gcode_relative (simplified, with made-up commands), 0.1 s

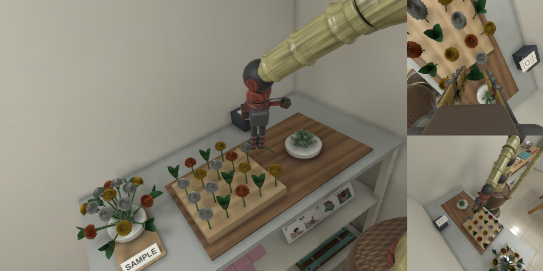R 504 241 204, 30 0 -95, 93 -22 29, 45. Base. Camera -161 455 761, 81 -5 -59, -21 -96 -20

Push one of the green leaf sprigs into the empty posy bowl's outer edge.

G91 G1 X1.3 Y-0.9 Z-3.2 A-3.4 B0.8 C2.3 S30.3
